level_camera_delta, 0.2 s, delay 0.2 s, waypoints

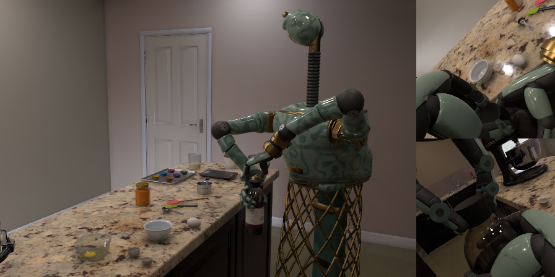R 166 394 1186, 42 27 -86, -90 1 -44, 28, tips 13 19 102, 19 59 103, 4 61 102. L 153 336 1203, 0 100 -1, 97 0 -22, 17, tips 23 -25 104, 17 -57 105, 3 -51 105. Camera 1347, 0 15 99, 100 0 0

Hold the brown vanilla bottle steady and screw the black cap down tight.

R500500500500500500485t504532489i499480494m501491498 L500500500500514500485t487463479i500531486m501509495
